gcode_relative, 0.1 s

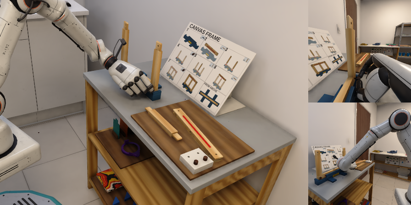R 655 -217 35, 47 -48 -74, -39 -87 30, 0, tips 23 51 154, 27 79 157, 10 64 89, -14 61 79, -31 59 72. Base. Camera -251 -862 671, 70 48 -52, 61 -79 10

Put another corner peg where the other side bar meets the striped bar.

G91 G1 X0.8 Y0.0 Z0.0 A0.0 B0.0 C0.0 S0.5
M100 (thumb) 0.5 2.6 -1.0
M100 (index) 0.5 -2.5 -1.5
